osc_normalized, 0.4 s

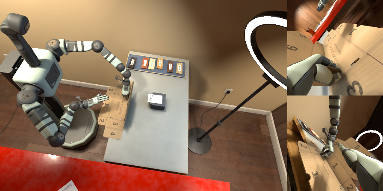R 424 -25 936, 49 30 -81, 70 42 58, 23, tips 47 87 62, 22 119 84, 4 127 89, -15 122 81. L 586 98 873, 2 -2 -100, -11 99 -2, 0, tips 13 -31 103, 18 -41 104, 4 -41 104, -10 -44 102. Base. Camera 756 -631 2179, -1 50 -86, 99 14 7

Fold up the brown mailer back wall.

[0.000, 0.000, 0.000, 0.000, 0.000, 0.000, -0.09, 0.095, -0.305, 0.191, -0.021, -0.146, 0.123, 0.000, -0.150, 0.107, 0.013, -0.073, 0.074, 0.000, 0.000, 0.000, 0.000, 0.000, 0.000, 1.00, 0.000, 0.000, 0.000, 0.000, 0.000, 0.000, 0.000, 0.000, 0.000, 0.000, 0.000, 0.000, 0.000, 0.000, 0.000]
